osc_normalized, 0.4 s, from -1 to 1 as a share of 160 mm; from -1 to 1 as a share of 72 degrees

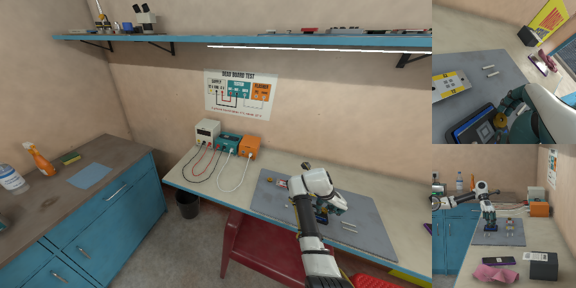R 503 -425 51, 0 0 -100, 9 -100 0, 28, tips 11 26 124, 25 67 125, 6 70 126, -10 43 55, -22 42 51. Base. Camera 85 0 653, 82 3 -57, 4 -100 0

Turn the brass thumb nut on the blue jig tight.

[-0.008, -0.015, -0.003, 0.001, 0.004, 0.536, 0.40, 0.022, -0.009, 0.001, 0.000, 0.000, 0.000, 0.000, 0.000, 0.000, 0.001, -0.002, 0.021, -0.002, -0.006, 0.019, 0.000, 0.000, 0.000]
